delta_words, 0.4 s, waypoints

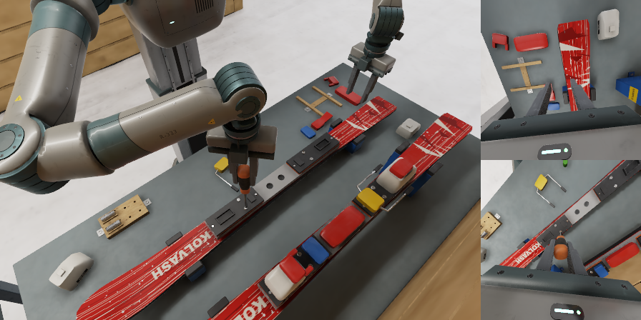R -13 539 331, 0 100 0, 98 0 -18, 29. L 386 658 743, 0 100 0, 62 0 -78, 50. Base. Camera 801, -3 81 58, 100 4 0

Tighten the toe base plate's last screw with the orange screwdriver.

R left 1 up 1 ccw 60 close 29 L up 1 B500500500
